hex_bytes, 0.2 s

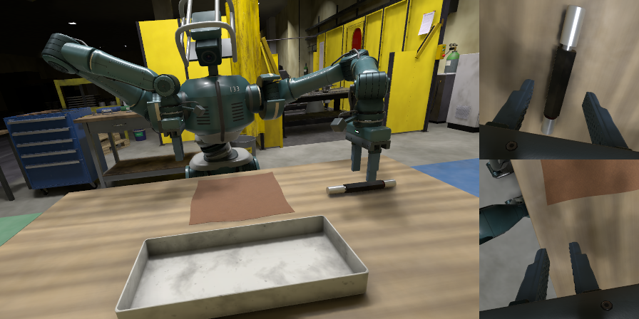R -206 215 703, 0 100 -1, 9 -1 -100, 25. L 296 255 563, 0 100 0, -8 0 100, 58. Base. Camera 1172, -3 33 94, 100 9 0

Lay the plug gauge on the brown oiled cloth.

800800800800800800C657E38048B57FE8087E58BA800800800
